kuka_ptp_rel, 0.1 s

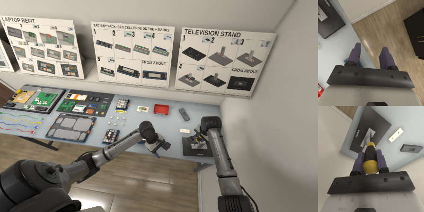R joints 47 -3 -52 57 34 -92 55, 572 24 202, 0 0 -100, 19 98 0, 29. L joints -1 21 -15 111 54 -92 111, 360 155 182, -5 -57 -82, -100 9 0, 50. Torso joints 574. Base. Head 40 56. Camera 215 46 911, 43 36 -83, 64 -77 0

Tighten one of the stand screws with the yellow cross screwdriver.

R: PTP_REL {A1 0.81, A2 0.70, A3 -2.01, A4 0.21, A5 2.00, A6 0.61, A7 -11.45}
R: GRIP(0.3)
